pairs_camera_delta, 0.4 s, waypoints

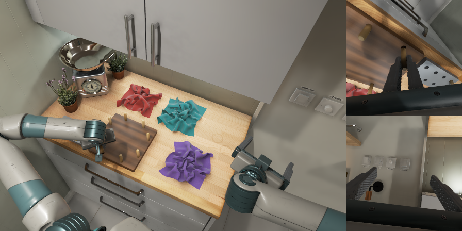R 298 118 804, 53 -23 81, -77 -54 35, 128. L -320 136 1143, -18 31 93, -93 25 -26, 13. Base. Camera 1092, 6 -61 -79

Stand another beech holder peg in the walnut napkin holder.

R: position x=+0 y=+0 z=+0 rotation rx=+0.1 ry=-0.1 rz=+0.1 | L: position x=-1 y=+7 z=+10 rotation rx=+0.2 ry=+0.2 rz=+0.1 grip=-13 | base forward=+0 left=+0 turn_left=+0.0
